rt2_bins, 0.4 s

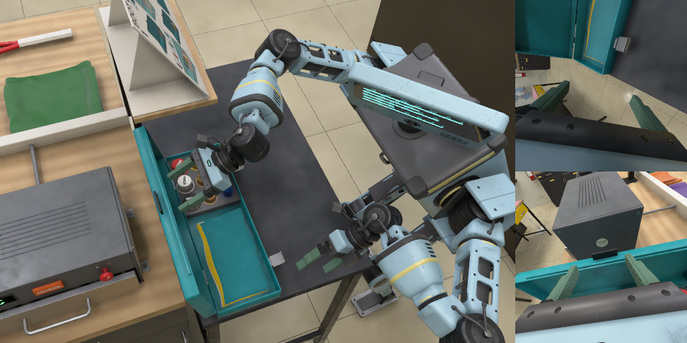R 734 -51 256, 85 -1 -53, -2 -100 0, 84. L 475 196 130, 71 0 -70, -70 2 -71, 110. Base. Camera 843 583 1278, -25 -50 -83, -92 38 5

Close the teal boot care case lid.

0 131 126 127 127 128 128 60 128 128 128 128 128 128 0 128 128 128
